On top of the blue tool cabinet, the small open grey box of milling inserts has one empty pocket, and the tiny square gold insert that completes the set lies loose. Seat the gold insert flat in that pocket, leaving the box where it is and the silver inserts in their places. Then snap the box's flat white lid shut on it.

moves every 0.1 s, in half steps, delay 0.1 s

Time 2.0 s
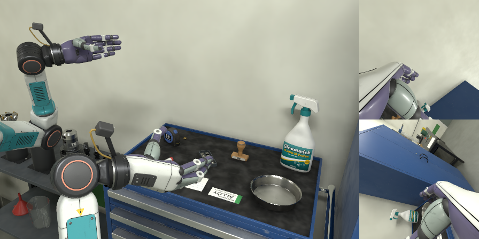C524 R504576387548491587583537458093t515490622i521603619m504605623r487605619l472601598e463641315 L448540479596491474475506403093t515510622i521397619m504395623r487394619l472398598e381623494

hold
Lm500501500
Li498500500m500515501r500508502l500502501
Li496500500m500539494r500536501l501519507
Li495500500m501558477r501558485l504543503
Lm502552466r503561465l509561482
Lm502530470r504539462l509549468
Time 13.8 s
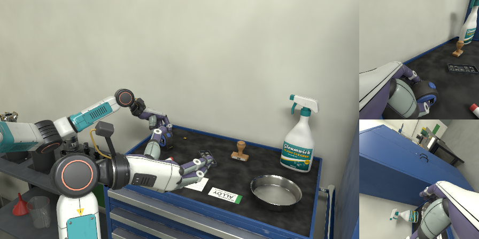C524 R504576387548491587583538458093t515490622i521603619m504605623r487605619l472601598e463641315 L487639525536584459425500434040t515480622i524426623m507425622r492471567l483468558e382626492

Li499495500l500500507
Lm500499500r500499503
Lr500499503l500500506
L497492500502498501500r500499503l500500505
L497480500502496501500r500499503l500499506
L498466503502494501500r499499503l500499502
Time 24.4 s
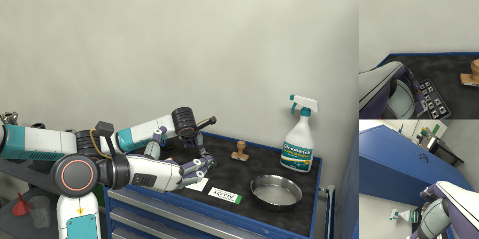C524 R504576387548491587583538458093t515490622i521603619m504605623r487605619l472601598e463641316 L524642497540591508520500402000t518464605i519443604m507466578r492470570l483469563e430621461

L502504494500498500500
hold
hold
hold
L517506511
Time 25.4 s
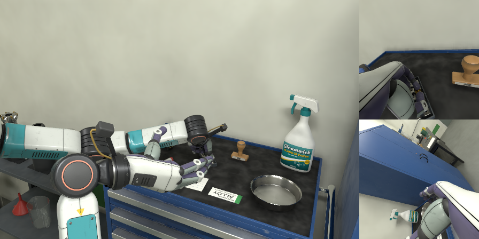C524 R504576387548491587583538458093t515490622i521603619m504605623r487605619l472601598e463641316 L532648500539591509521500402000t518464605i519443604m507466578r492470570l483469563e437614456

L500510500
L500508500
L498504499
L498504499
hold
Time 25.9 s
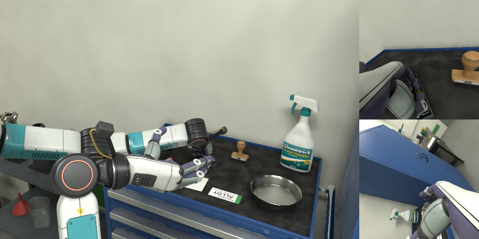C524 R504576387548491587583538458093t515490622i521603619m504605623r487605619l472601598e463641316 L532650500540591509521500402000t518464604i519443604m507466578r492470570l483469563e437615455

hold
hold
hold
L499500502
hold
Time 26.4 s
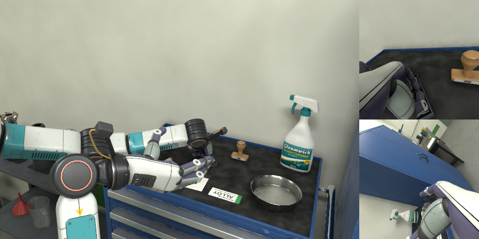C524 R504576387548491587583538458093t515490622i521603619m504605623r487605619l472601598e463641315 L532650500540591509521500402000t518464604i519442604m507466578r492470570l483469563e437615455

Lt499499499i500502499
L499500502t499500500i500499500r500500501
Lt500501500r500500501
Lr500500499
L501496498t501502500i500499500r500500499
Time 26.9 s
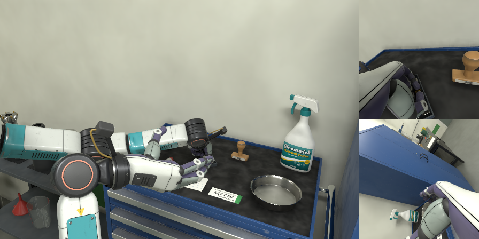C524 R504576388548491587583538458093t515490622i521603619m504605623r487605619l472601598e463641316 L531650500540591509522500402000t518464604i519442604m507466578r492470571l483469563e437615455

L500488497t500502500
L498480496t500501500i500498500m500500502r500500501l500500502
L492478497t499499500m500499505r499499503l500500504
L482474491m500499505l499499506e483510522
L467468484m500499505r499499503l499499506
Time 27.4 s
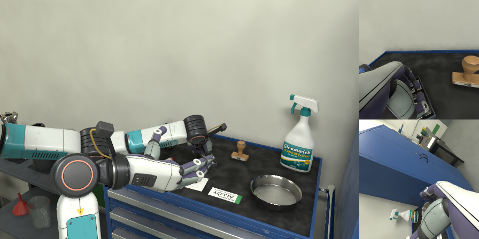C524 R504576387548491587583538458093t515490622i521603619m504605623r487605619l472601598e463641316 L530645499540591509522500402000t518465604i519440604m507466582r492470574l482469566e435616458

L462470483m500499503r500499503l500499502
L467478484m500499503l500499502
L479488488r500500502l501499502
L489494494m500499502
hold
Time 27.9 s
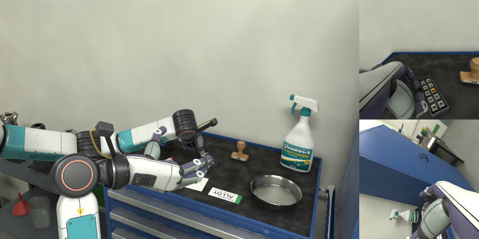C524 R504576387548491587583538458093t515490622i521603619m504605623r487605619l472601598e463641316 L522640495540591509521500402000t517464604i519440604m507464586r492469578l482468570e429621463

L498498499l500500501
hold
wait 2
L503488480498510499500t500504500i499497501
L509476459498518496500t500508501i498493501
L514476440499526494500t500510500i498490501
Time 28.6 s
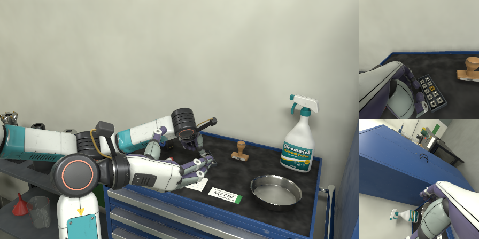C524 R504576388548491587583538458093t515490622i521603619m504605623r487605619l472601598e463641316 L523638492541591506516499401000t517466604i519438604m507464587r491469578l482468570e429622463

L517484422499532494500t499510501i498489501
L520490415499532494500t499509501i499490500
L522496413499532494500t499507501
L520502412499534494500e497516490
L519506413498534493500
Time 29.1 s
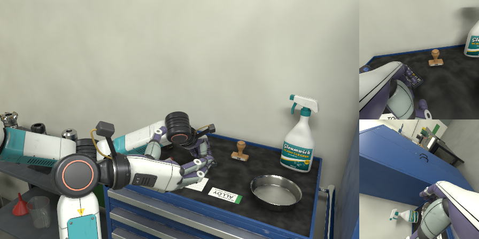C524 R504576388548491587583538458093t515490622i521603619m504605623r487605619l472601598e463641316 L529636467546589492483499401021t516480605i517424605m507464587r491469578l482468570e428627459

L518512418498532493500
L521520420499532494500
L519522433499528494500
L511522453498520496500
L506514476500512497500
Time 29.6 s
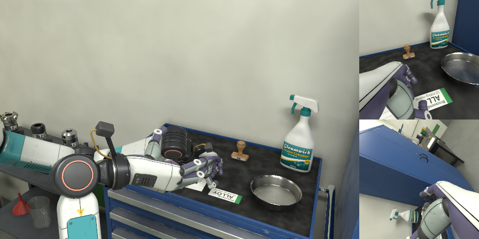C524 R504575387548491587583538458093t515490622i521603619m504605623r487605619l472601598e463641316 L534641447546586478458500409022t516481606i517423605m507464587r491469578l482468570e427632455

hold
L498500499
L496500502
hold
L499498502
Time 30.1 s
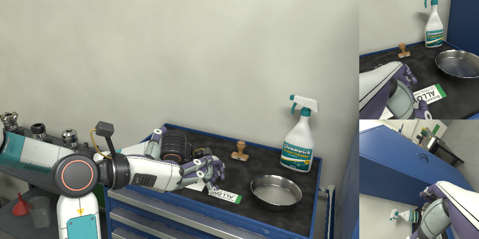C524 R504576387548491587583538458093t515490622i521603619m504605623r487605619l472601598e463641316 L534642446546586477456500410022t516481606i517423605m507464587r491469578l482468570e427633455

L503500500
L514514495
L525528491
L521532493
L511528496498498499500
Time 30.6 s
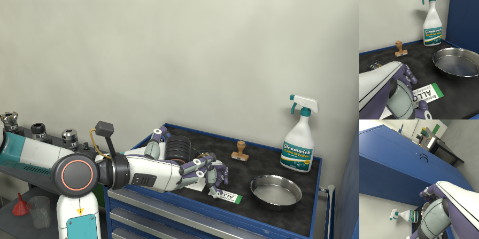C524 R504576387548491587583538458093t515490622i521603619m504605623r487605619l472601598e463641316 L538647445546586477456500410022t516481606i517423605m507464587r491469578l482468570e429633452

L503522500e498502499
L500516500
L500512500
L498510499
hold
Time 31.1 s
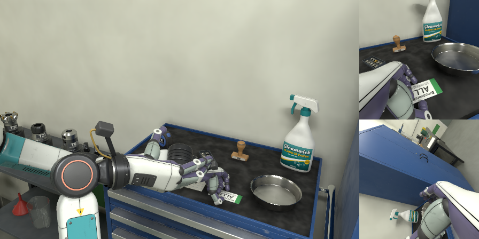C524 R504576387548491587583538458093t515490622i521603619m504605623r487605619l472601598e463641316 L539651445546586477457499410022t516481606i517423605m507464587r491469578l482468570e428634452

hold
Lt500497499i500503501
Lt500496498i500505500
hold
Lt501496499i501505500
Lt501500500i500505500
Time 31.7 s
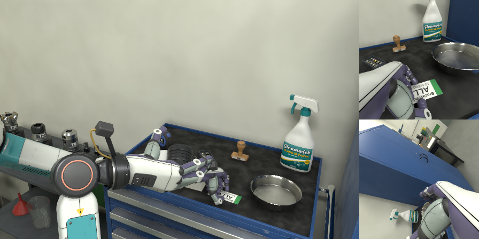C524 R504576387548491587583538458093t515490622i521603619m504605623r487605619l472601598e463641316 L539651445546586477457500410016t517477604i517428605m507464587r491469578l482468570e428634452

hold
Lt500498499i500502499r500500499
Lt500495499i501503499m500501496r500501496l501500497
L500500500m500502496l502501496
L500498500m500502496r500501496
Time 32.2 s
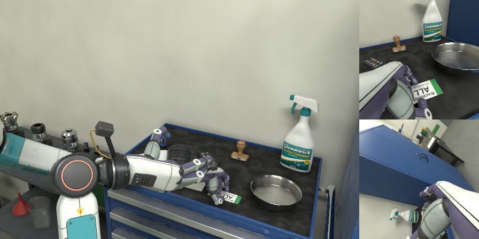C524 R504576387548491587583538458093t515490622i521603619m504605623r487605619l472601598e463641316 L539651445546586477457500410016t517477605i517428605m507465584r492469576l482468568e428634452

L500494500m500502496r500501496l501501496
L500488500t500497499i500502499m500502496r500501496
L498482499m500501496r500501496
L500478500r500500497l501500499
L500476503r500500497
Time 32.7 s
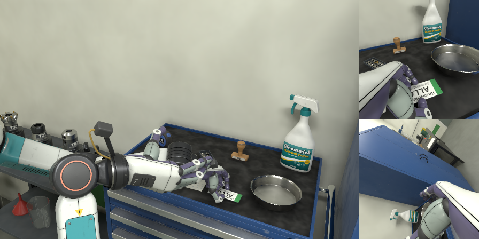C524 R504576387548491587583538458093t515490622i521603619m504605623r487605619l472601598e463641315 L539648445546586477457500410014t517477605i517428605m507467578r492471572l483469563e429633452

L499474502
L498478499
hold
hold
hold
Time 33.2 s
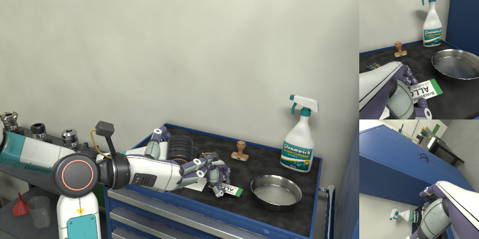C524 R504576388548491587583538458093t515490622i521603619m504605623r487605619l472601598e463641316 L539644445546586477457499410014t517477604i517428605m507467578r492471571l483469563e430632452

hold
L497490510500504500500
L494480524500510500500
L493476542500514500500
L488476559500516500500
L485476575500520500500
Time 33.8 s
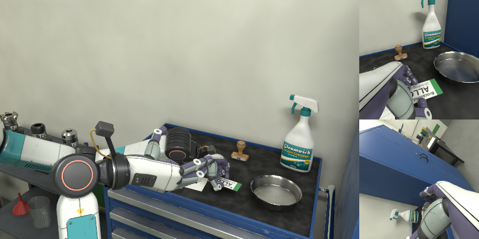C524 R504576387548491587583538458093t515490622i521603619m504605623r487605619l472601598e463641316 L538640452544586474449499414014t517477604i517428605m507467578r492471571l483469563e427630459

L482480585500524500500e470480558
L483484591498526499500e470476558
L482488592498524499500
L483490591501524498500
L483494591501524498500
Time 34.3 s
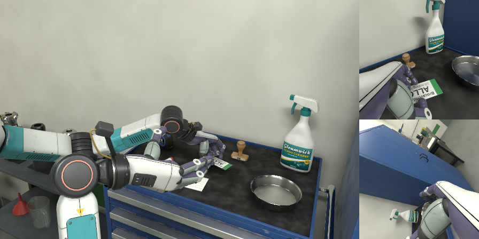C524 R504576387548491587583537458093t515490622i521603619m504605623r487605619l472601598e463641316 L533636476537586464431499427014t517477604i517428605m507467578r492471571l483469563e420624473

L482500592500524500500
L482504589498524499500
L484510579500522500500
L488514564501520498500t499497499i500504499
L492516547501514498500t499496499m500500499r500500498
